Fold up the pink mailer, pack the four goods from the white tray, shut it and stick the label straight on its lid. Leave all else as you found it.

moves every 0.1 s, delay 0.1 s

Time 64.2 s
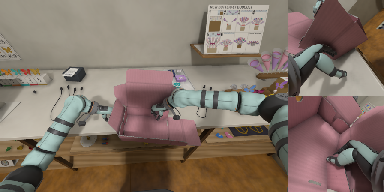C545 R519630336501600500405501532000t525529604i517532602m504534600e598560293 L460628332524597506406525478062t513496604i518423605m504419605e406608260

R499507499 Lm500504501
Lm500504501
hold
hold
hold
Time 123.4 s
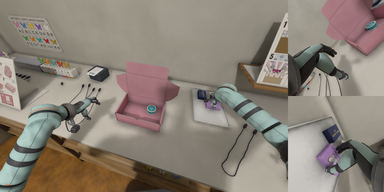C545 R612631360525597493527500596057t512504604i518573605m503574605e614583269 L440607329512595530466533412070t512502605i517419605m504420605e396611241

Rt501520498i500487499m500493499
hold
Rt501520498i500486499m500492499
hold
hold
Ri499487499
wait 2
R499480499
R496462497500498500500
R478465489500490500500
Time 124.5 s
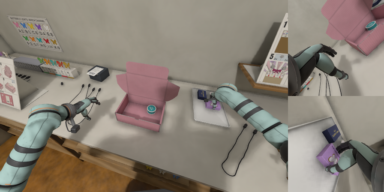C545 R612628360525597493527500596052t512507605i517571605m503572605e615582269 L439607329512595530466533412070t512502605i517419605m504420605e396611241

R458476480500480500500
R447483474500474500500
R442486472499471500500
R441488472499470500500
R441488472499470500500
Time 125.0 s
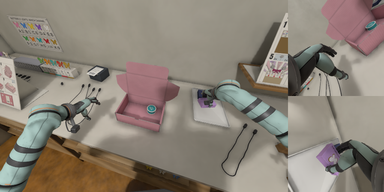C545 R590615351526596503490500600052t512507605i517571605m503572605e620578264 L439607329512595530466533412070t512502605i517419605m504420605e396611241

R441488472499470501500
R441487472499470501500
R440487473500471501500
R439489477500472501500e484509518
R438493488499477501500e473514528
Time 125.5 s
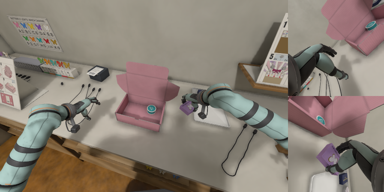C545 R557609337521596516439500579052t512507605i517571605m503572605e619577266 L440607329512595530466533412070t512502605i517419605m504420605e396611241

R436497500499482501500
R434499505500485501500
R434498505500485500500
R434498505500485500500
R434498505500485501500
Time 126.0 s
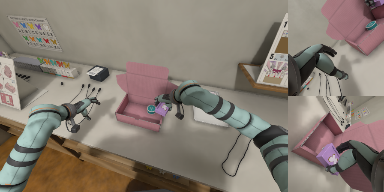C545 R523608336515597522416501554052t512507605i517571605m503572605e600583283 L440607329512595530466532412070t512502605i517419605m504420605e396611241

R435498505501485501500e446505522
R437501505501486501500e446505517
R448515506501490501500
R463531506501495501500
R481539503
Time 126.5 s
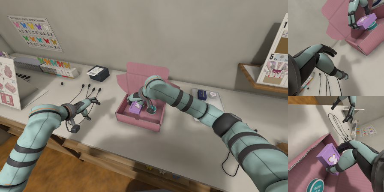C545 R490611341509597524405501531052t512507605i517571605m503572605e573586295 L440607329512595530466533412070t512502605i517419605m504420605e396611241

R495540500
R501530499
R501518498
R501510499
R501505499
